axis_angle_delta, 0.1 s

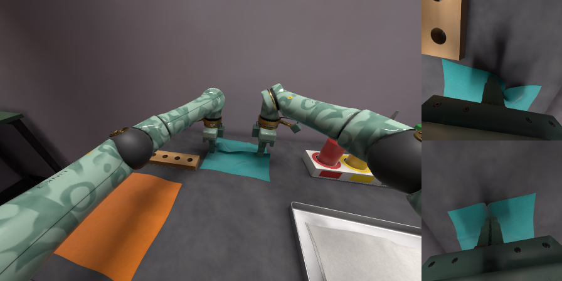R 677 -87 886, 0 0 -100, -100 4 0, 2. L 687 104 864, 0 0 -100, 100 -3 0, 0. Base. Camera 226 17 1234, 81 16 -57, 20 -98 0

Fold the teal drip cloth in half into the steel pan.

right position: 0.0 0.0 0.0; rotation: -0.03 0.80 -0.60 0.1; gripper: 0.0
left position: -0.1 0.1 -0.4
base: 0.0 0.0 0.0
